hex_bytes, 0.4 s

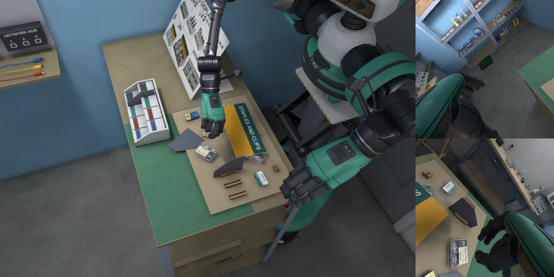R 37 925 675, -20 97 -14, 34 -6 -94, 18, tips 15 31 124, 23 63 126, 6 63 125, -10 40 66, -22 39 60. L 228 614 325, 0 100 0, 94 0 34, 96, tips 15 12 123, 21 -106 124, 4 -106 125, -13 -107 122, -28 -104 102. Base. Camera 1926, 2 82 57, 100 -3 0

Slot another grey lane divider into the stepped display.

A47C187FC8017DF7E2D11800800800800800800800800800800800800800800800800800800800800800000800800800800800800800800800800800800800800800800800800
